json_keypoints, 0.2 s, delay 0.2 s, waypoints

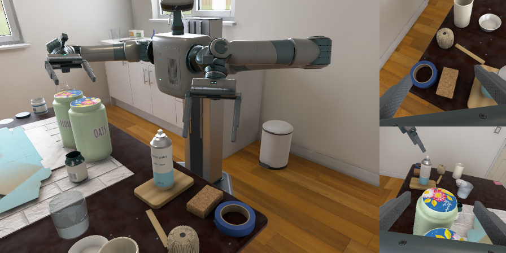R 575 -19 301, 12 92 -37, 99 -9 10, 128. L 448 583 221, 52 34 -78, 54 -84 -1, 128. Camera 938 1040 562, -61 -67 -42, -73 68 -2
{"right": {"points": [561.2, -129.6, 345.0, 502.2, -12.4, 293.3, 648.8, -25.2, 308.8]}, "left": {"points": [385.8, 541.4, 314.5, 487.9, 520.4, 219.7, 408.1, 644.8, 221.4]}}

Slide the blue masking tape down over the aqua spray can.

{"right": {"points": [561.1, -129.5, 344.9, 502.1, -12.3, 293.3, 648.8, -25.2, 308.9]}, "left": {"points": [404.0, 580.8, 296.7, 509.7, 584.3, 203.5, 403.9, 687.5, 204.6]}}
